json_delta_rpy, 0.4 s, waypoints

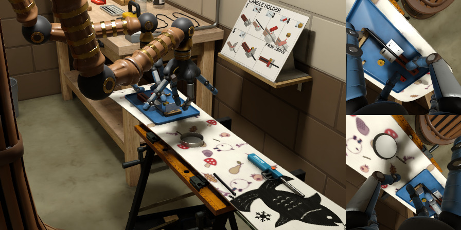R 590 -122 891, 0 0 -100, 14 99 0, 28, tips 0 -24 179, 146 0 158, 0 24 179, -146 0 158. L 610 133 849, -3 -1 -100, -99 14 3, 27, tips 0 22 163, 144 0 160, 0 -24 164, -146 0 158. Base. Camera -425 -1400 1654, 54 71 -44, 80 -60 0

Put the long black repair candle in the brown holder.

{"right": {"position": {"x": 1.6, "y": 0.7, "z": -1.0}, "rotation": {"roll": 0.0, "pitch": 0.1, "yaw": 0.0}, "thumb": {"thumb_x": 0.0, "thumb_y": -0.2, "thumb_z": -0.5}, "index": {"index_x": -0.5, "index_y": 0.0, "index_z": 0.2}, "middle": {"middle_x": 0.0, "middle_y": 0.3, "middle_z": 0.2}, "ring": {"ring_x": 0.5, "ring_y": 0.0, "ring_z": 0.2}}, "left": {"position": {"x": 63.9, "y": 32.5, "z": -11.3}, "rotation": {"roll": -2.2, "pitch": 4.5, "yaw": 0.2}, "grip": 0.13, "thumb": {"thumb_x": 0.0, "thumb_y": 0.1, "thumb_z": 0.0}, "index": {"index_x": 3.1, "index_y": 0.0, "index_z": -3.1}, "middle": {"middle_x": 0.0, "middle_y": 1.3, "middle_z": -0.7}, "ring": {"ring_x": 0.0, "ring_y": 0.0, "ring_z": -0.3}}, "base": {"forward": 0.1, "left": -0.1, "turn_left": 0.0}}
